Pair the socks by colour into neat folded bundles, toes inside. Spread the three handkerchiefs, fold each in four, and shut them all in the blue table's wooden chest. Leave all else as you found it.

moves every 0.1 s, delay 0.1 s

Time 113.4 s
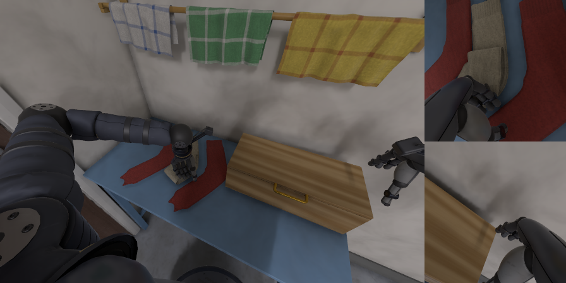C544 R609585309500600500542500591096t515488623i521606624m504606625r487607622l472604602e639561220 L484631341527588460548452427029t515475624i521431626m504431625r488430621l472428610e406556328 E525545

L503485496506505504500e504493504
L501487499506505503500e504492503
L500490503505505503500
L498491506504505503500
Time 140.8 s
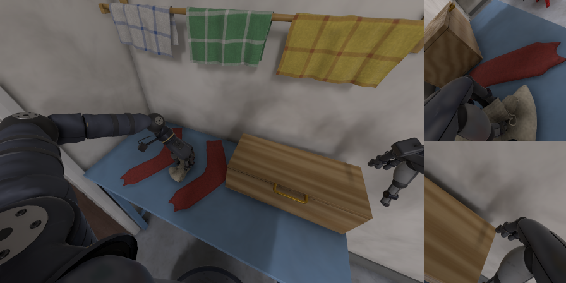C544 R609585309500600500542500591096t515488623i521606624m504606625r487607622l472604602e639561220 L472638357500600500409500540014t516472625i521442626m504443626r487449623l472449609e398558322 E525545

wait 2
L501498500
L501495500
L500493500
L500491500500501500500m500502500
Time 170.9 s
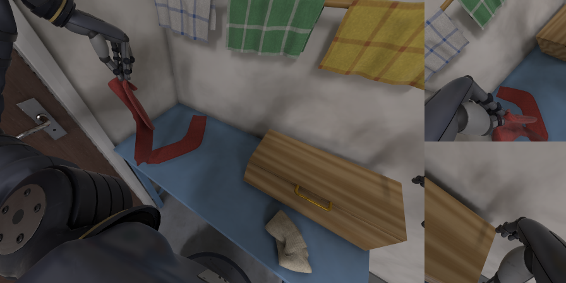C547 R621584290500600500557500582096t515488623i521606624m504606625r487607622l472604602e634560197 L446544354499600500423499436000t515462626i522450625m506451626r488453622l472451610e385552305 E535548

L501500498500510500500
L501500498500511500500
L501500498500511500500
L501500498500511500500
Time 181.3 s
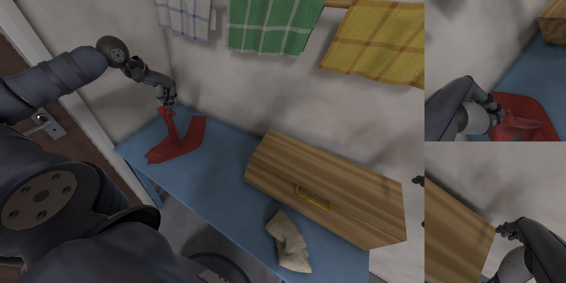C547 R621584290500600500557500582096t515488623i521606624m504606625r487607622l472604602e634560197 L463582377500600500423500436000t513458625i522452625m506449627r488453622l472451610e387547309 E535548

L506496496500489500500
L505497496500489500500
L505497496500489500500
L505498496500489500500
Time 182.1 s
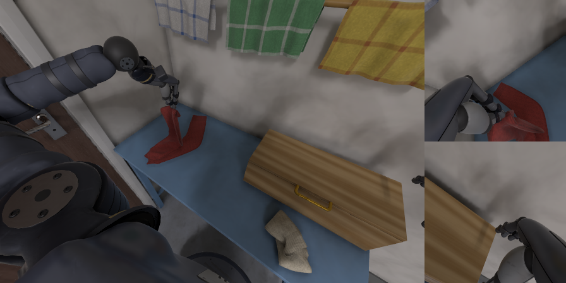C547 R621584290500600500557500582096t515488623i521606624m504606625r487607622l472604602e634560197 L468580373500600500449500414000t513454623i521454624m506447628r488453622l472451610e388547310 E535548

L506501497500488500500
L507503498500488501500
L508505499500488501500
L509506500500488500500
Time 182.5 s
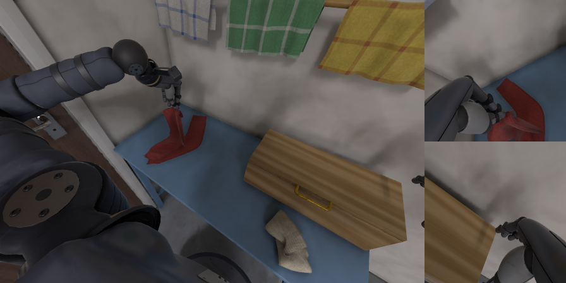C547 R621584290500600500557500582096t515488623i521606624m504606625r487607622l472604602e634560197 L471581373499600500466500406000t512454623i521454624m506447628r488453622l472451610e391547315 E535548

L508506501500488500500
L507506502500489500500
L507507502500491500500
L506508503501493500500
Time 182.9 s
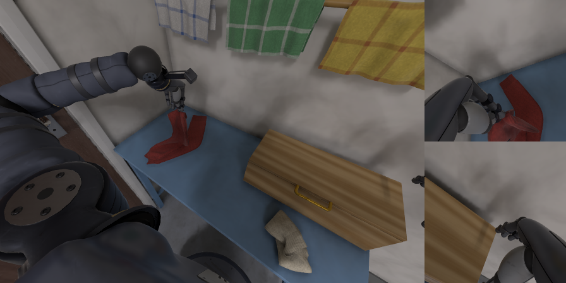C547 R621584290500600500557500582096t515488623i521606624m504606625r487607622l472604602e634560197 L474584373500600500482500402000t512454623i522454624m506447628r488453622l472451610e394547320 E535548

L504508505500495500500
L504507505500496500500
L503508506500496500500
L503509507500497500500
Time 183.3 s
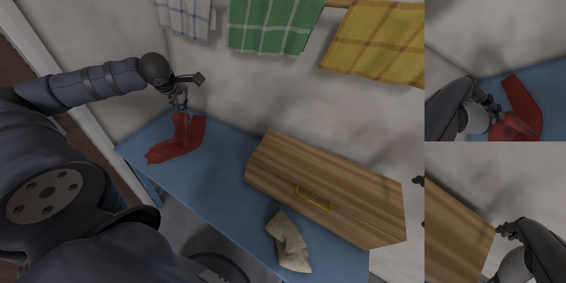C547 R621584290500600500557500582096t515488623i521606624m504606625r487607622l472604602e634560197 L476588376500600500489500401000t512454623i522454624m506447628r488453622l472451610e397548324 E535548

L503509508500497500500
L503510508
L503510509500498500500
L502510510
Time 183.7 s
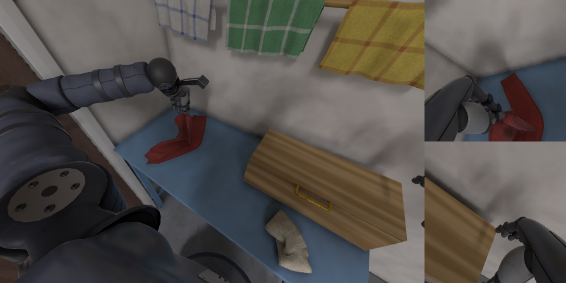C547 R621584290500600500557500582096t515488623i521606624m504606625r487607622l472604602e634560197 L477592379500600500492500400000t512454623i522454624m506447628r488453622l472451610e399549326 E535548

L501509509
L500506506
L500503503
hold
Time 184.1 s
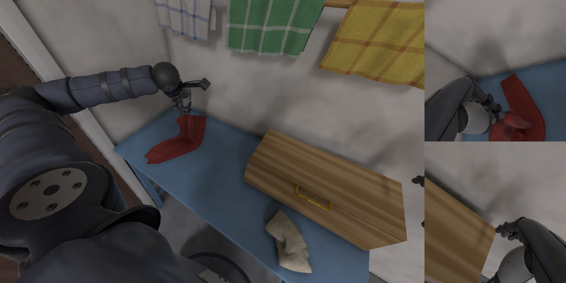C547 R621584290500600500557500582096t515488623i521606624m504606625r487607622l472604602e634560197 L478595382500600500493500400000t512454623i522454624m506447628r488453622l472451610e400550327 E535548

hold
hold
hold
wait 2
L499496499500502500500
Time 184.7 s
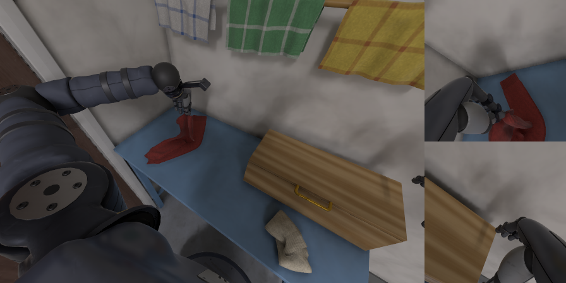C547 R621584290500600500557500582096t515488623i521606624m504606625r487607622l472604602e634560197 L478595382500600500493500400000t512454623i522454624m506447628r488453622l472451610e400550327 E535548

L497492497500504500500t506473485i497515492m499515492
L494488495500507500500t506476488i498513493m499514493
L492485494500510500500t505479490i498512494m499513493
L492484494500511500500t505481491i498511495m499513494
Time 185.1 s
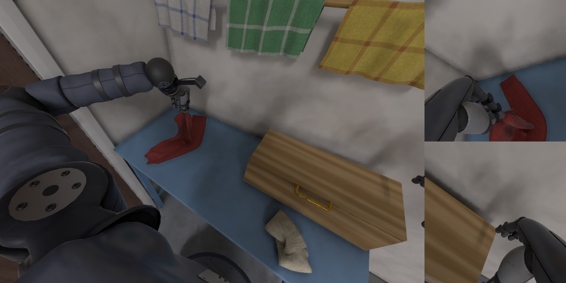C547 R621584290500600500557500582096t515488623i521606624m504606625r487607622l472604602e634560197 L475590381500600500482500402000t511454623i520454624m505447628r488453622l472451610e397548323 E535548

L491485493500510500500t506482492i499511495m500512494
L491485493500509500500t505483493i499511495
L492485493500509500500t505484493i497508496
L492485492500509500500
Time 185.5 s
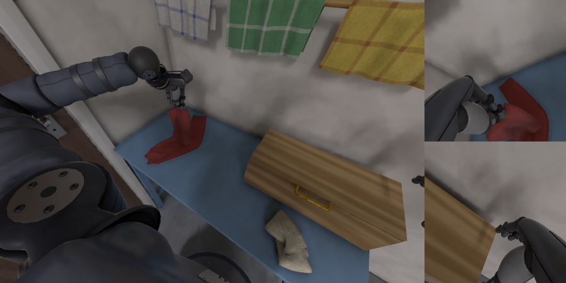C547 R621584290500600500557500582096t515488623i521606624m504606625r487607622l472604602e634560197 L472584377500600500468500405000t512453623i523456623m504447628r488453622l472451610e392547317 E535548

L490486492500509500500t505485494
L490486492500509500500m501512494
L490486492500509500500t506486495e492502488
L490487491500508500500e492503489
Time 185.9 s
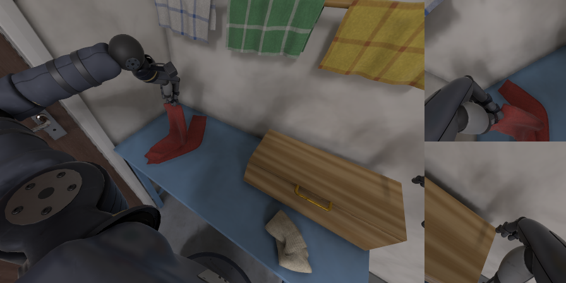C547 R621584290500600500557500582096t515488623i521606624m504606625r487607622l472604602e634560197 L467577374499600501455500411000t510453623i519455624m504446629r488453622l472451610e389546312 E535548

L490487491499508500500
L490487491499508500500
L490487490500508500500
L490487490500508500500
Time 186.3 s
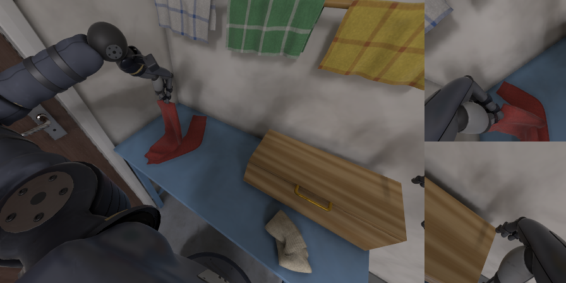C547 R621584290500600500557500582096t515488623i521606624m504606625r487607622l472604602e634560197 L463572369500600500444500417000t509453623i519455624m504445629r488453622l472451610e386547306 E535548

L490487490500508500500
L491487490500508500500
L491487489500508500500t507487495
L492488489499508500500
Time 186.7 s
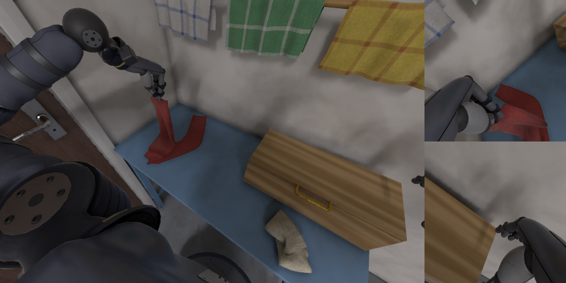C547 R621584290500600500557500582096t515488623i521606624m504606625r487607622l472604602e634560197 L459566365500600501434500425000t509453623i519455624m504445629r488453622l472451610e384548302 E535548

L492488489499508500500
L492487489500508500500
L492487489500509500500
L492488488500509500500
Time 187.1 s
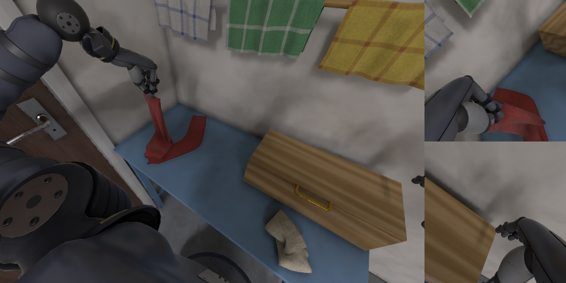C547 R621584290500600500557500582096t515488623i521606624m504606625r487607622l472604602e634560197 L455560360500600501425500434000t509453623i519455624m504445629r488453622l472451610e383549299 E535548

L492488488500508500500
L492488488499508500500e500505499
L492489488499509500500
L494491491500507500500
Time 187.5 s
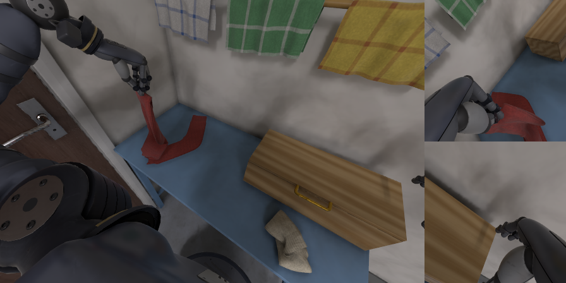C547 R621584290500600500557500582096t515488623i521606624m504606625r487607622l472604602e634560197 L452555354500600500417500444000t509453623i519455624m504445629r488453622l472451610e382550298 E535548

L496493494500505500500
L498497496
hold
L500500500
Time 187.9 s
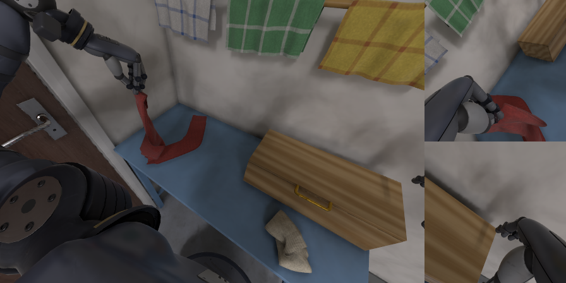C547 R621584290500600500557500582096t515488623i521606624m504606625r487607622l472604602e634560197 L451554352500600500414500448000t509453623i519455624m504445629r488453622l472451610e382551297 E535548

hold
hold
hold
hold
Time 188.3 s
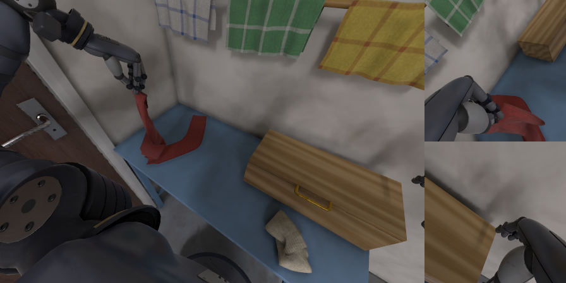C547 R621584290500600500557500582096t515488623i521606624m504606625r487607622l472604602e634560197 L451554353500600500415500448000t509453623i519455624m504445629r488453622l472451610e382551297 E535548

hold
hold
hold
hold
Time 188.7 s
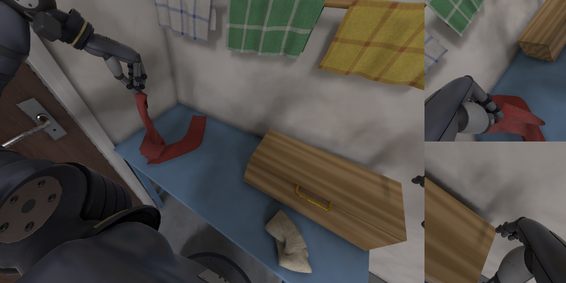C547 R621584290500600500557500582096t515488623i521606624m504606625r487607622l472604602e634560197 L451554353500600500415500448000t509453623i519455624m504445629r488453622l472451610e382551298 E535548

hold
hold
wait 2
L501500499500504500500
L503500498500509500500
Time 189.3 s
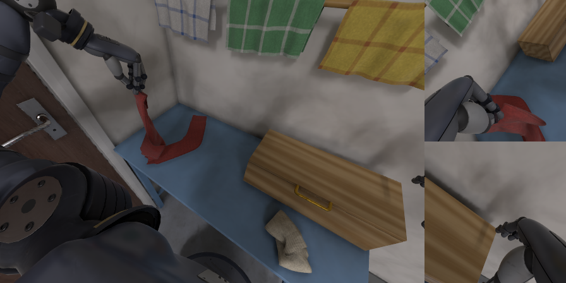C547 R621584290500600500557500582096t515488623i521606624m504606625r487607622l472604602e634560197 L451554352500600500413500450000t509453623i519455624m504445629r488453622l472451610e382551298 E535548

L504500498500514500500
L506500498500517500500
L506500498500517500500i501507497
L507500499500516500500
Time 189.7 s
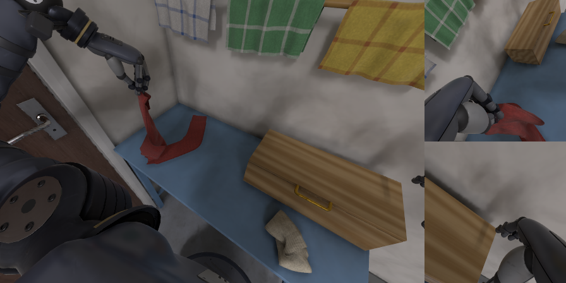C547 R621584290500600500557500582096t515488623i521606624m504606625r487607622l472604602e634560197 L453554352500600500404500472000t509453623i519455624m504445629r488453622l472451610e384550301 E535548

L507499500500514500500
L507500500499513500500
L507500500499511500500
L507500500500509500500
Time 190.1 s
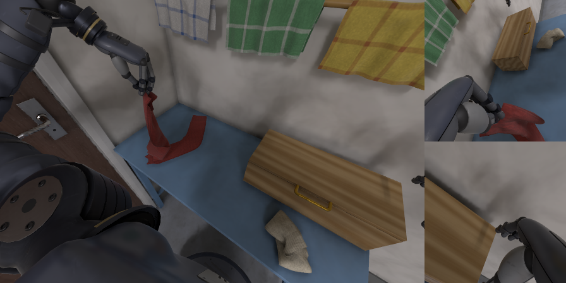C547 R621584290500600500557500582096t515488623i521606624m504606625r487607622l472604602e634560197 L456554352500600500400500492000t510453623i520456623m504445629r488453622l472451610e386549307 E535548

L506500501500507500500
L507501502500506500500
L508503502500504500500
L508505503500503500500
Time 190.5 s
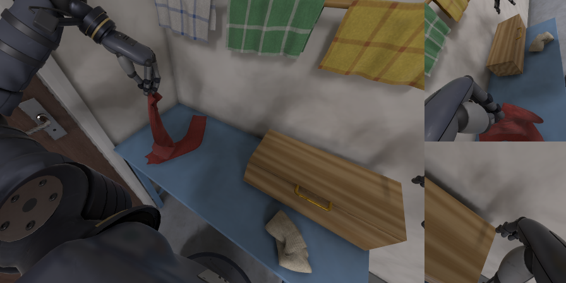C547 R621584290500600500557500582096t515488623i521606624m504606625r487607622l472604602e634560197 L459554352500600500400500501000t510453623i520456623m504445629r488453622l472451610e388548310 E535548

L509507504500503500500
L509509505500503500500
L509510505500503500500
L509511506
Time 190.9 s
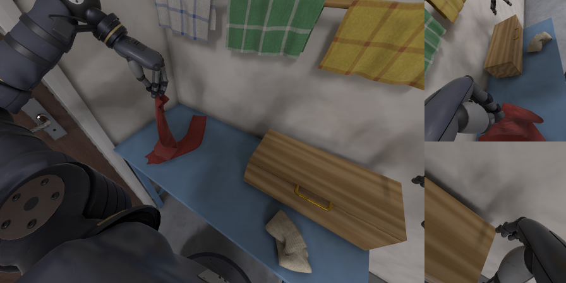C547 R621584290500600500557500582096t515488623i521606624m504606625r487607622l472604602e634560197 L463558354500600500400500506000t510453623i520456623m504445629r488453622l472451610e389547313 E535548

L509511507501501500500
L508511506501502500500
L507511506
L505511507500499500500
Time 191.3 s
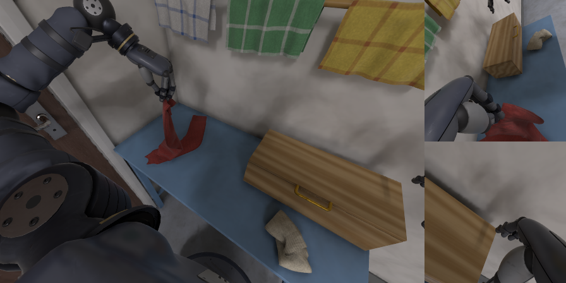C547 R621584290500600500557500582096t515488623i521606624m504606625r487607622l472604602e634560197 L467563357500600500400499508000t510453623i520456623m504445629r488453622l472451610e390547315 E535548

L505510507500498500500
L505510507500497499500
L505509507500495499500
L504510507500494500500
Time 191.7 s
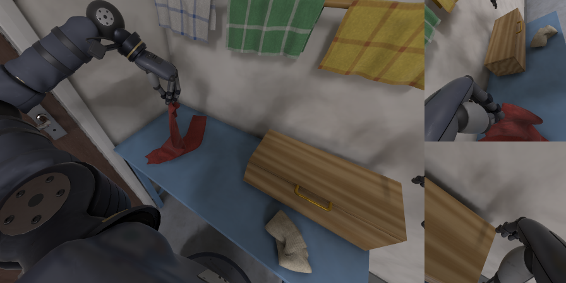C547 R621584290500600500557500582096t515488623i521606624m504606625r487607622l472604602e634560197 L469568361500600500400500503000t510453623i520456623m504445629r488453622l472451610e391547315 E535548

L504510506500494500500
L505510506500493500500
L504508505501493500500
L503506504501495500500
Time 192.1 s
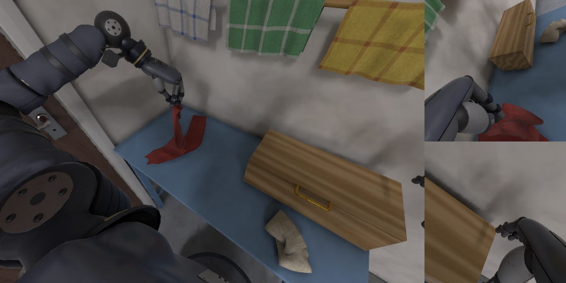C547 R621584290500600500557500582096t515488623i521606624m504606625r487607622l472604602e634560197 L471572363500600500400500492000t510453623i520456623m504445629r488453622l472451610e391547315 E535548

hold
L500500500500499500500
L500500500
hold
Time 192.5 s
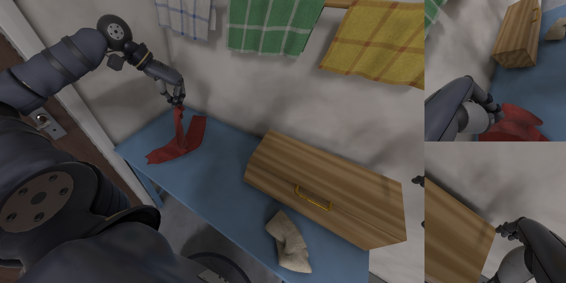C547 R621584290500600500557500582096t515488623i521606624m504606625r487607622l472604602e634560197 L471573364500600500401500490000t510453623i520456623m504445629r488453622l472451610e390547315 E535548

hold
hold
hold
hold
hold
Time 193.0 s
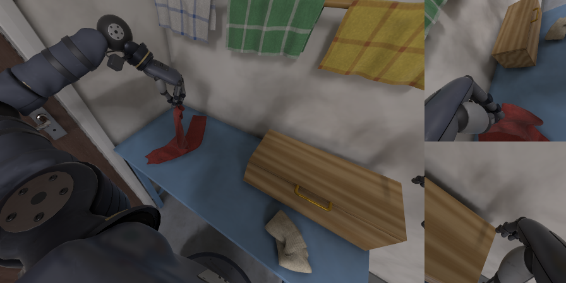C547 R621584290500600500557500582096t515488623i521606624m504606625r487607622l472604602e634560197 L471573364500600500401500490000t510453623i520456623m504445629r488453622l472451610e390547315 E535548

hold
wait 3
L498497498500501500500
L497494496
L495490494500502500500
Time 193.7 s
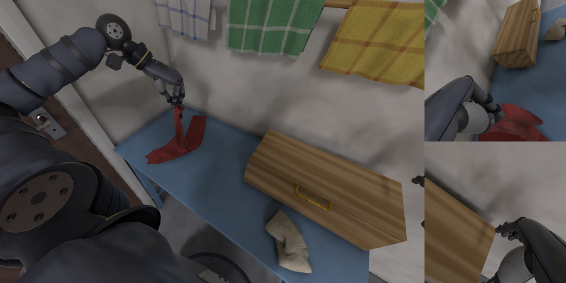C547 R621584290500600500557500582096t515488623i521606624m504606625r487607622l472604602e634560197 L471572363500600500400500491000t510453623i520456623m504445629r488453622l472451610e390547314 E535548

L494487493499503500500
L493486493499503500500
L493487493500502500500
L493487493500502500500
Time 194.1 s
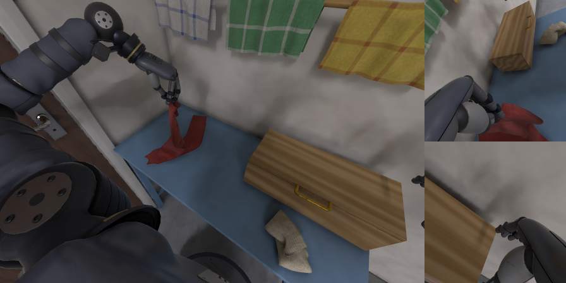C547 R621584290500600500557500582096t515488623i521606624m504606625r487607622l472604602e634560197 L468566360500600500400500495000t510453623i520456623m504445629r488453622l472451610e389547313 E535548

L494486493500503500500
L494485494500503500500
L494485494499503500500
L494484495500503500500
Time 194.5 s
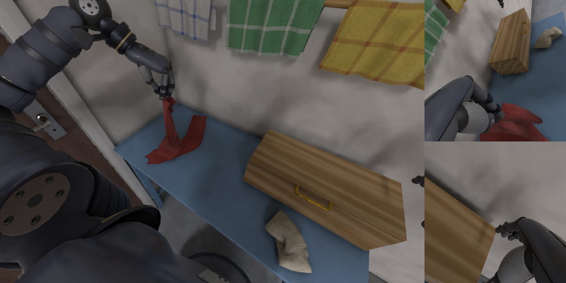C547 R621584290500600500557500582096t515488623i521606624m504606625r487607622l472604602e634560197 L465559357500600500400500499000t510453623i520456623m504445629r488453622l472451610e389547313 E535548

L495484496500503500500
L495483496500503500500
L495483496500503500500
L494485495500503500500
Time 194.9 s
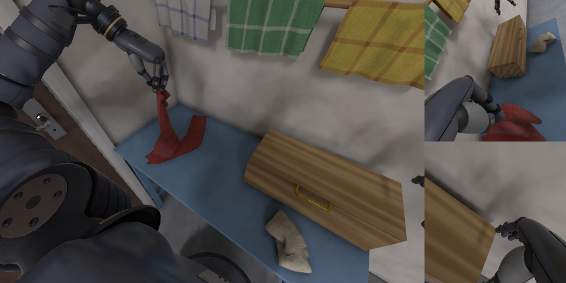C547 R621584290500600500557500582096t515488623i521606624m504606625r487607622l472604602e634560197 L463552355501600500400501504000t510453623i520456623m504445629r488453622l472451610e391547315 E535548

L493487495499503501500
L492490495499503501500
L491493494500502500500
L489494493500502500500
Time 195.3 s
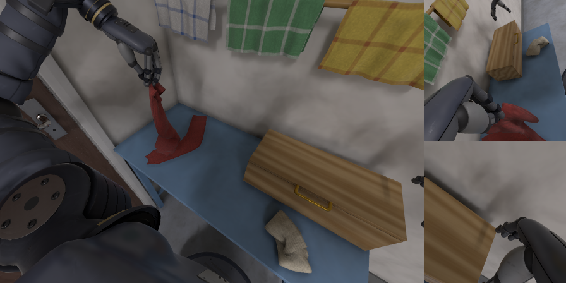C547 R621584290500600500557500582096t515488623i521606624m504606625r487607622l472604602e634560197 L459547353500600500400500508000t510453623i520456623m504445629r488453622l472451610e391546315 E535548

L487495492500502500500
L486496492
Re500500499 L485497492500501500500e496505493
L487498494500501500500
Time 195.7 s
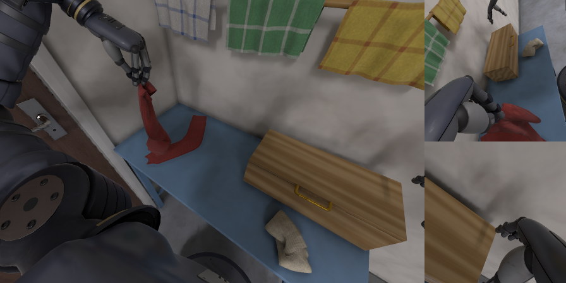C547 R621584290500600500557500582096t515488623i521606624m504606625r487607622l472604602e634560197 L453546349500600500400500510000t510453623i520456623m504445629r488453622l472451610e389548312 E535548

L491499495
L495500497
hold
hold
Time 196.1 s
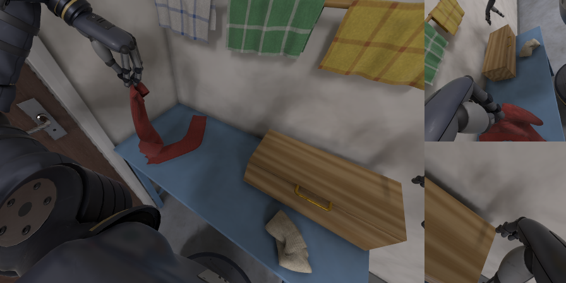C547 R621584290500600500557500582096t515488623i521606624m504606625r487607622l472604602e634560197 L450545348500600500401500510000t510453623i520456623m504445629r488453622l472451610e388548310 E535548

hold
hold
hold
hold
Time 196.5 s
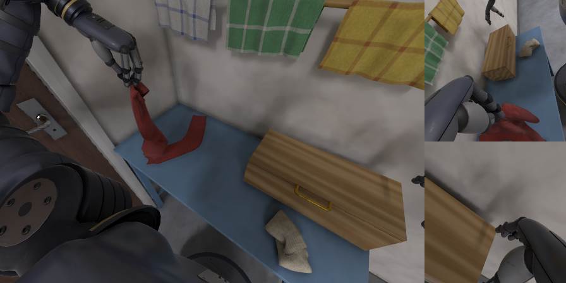C547 R621584290500600500557500582096t515488623i521606624m504606625r487607622l472604602e634560197 L450545348500600500401500510000t510453623i520456623m504445629r488453622l472451610e388548310 E535548

hold
hold
hold
hold
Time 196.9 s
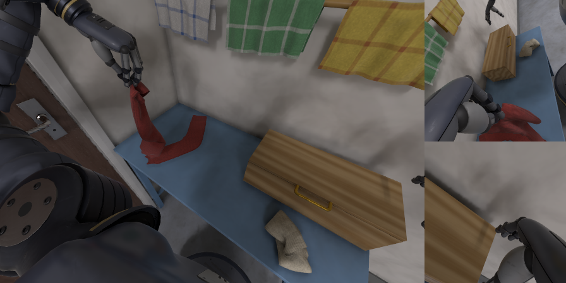C547 R621584290500600500557500582096t515488623i521606624m504606625r487607622l472604602e634560197 L450545348500600500401500510000t510453623i520456623m504445629r488453622l472451610e388548310 E535548

hold
hold
hold
hold
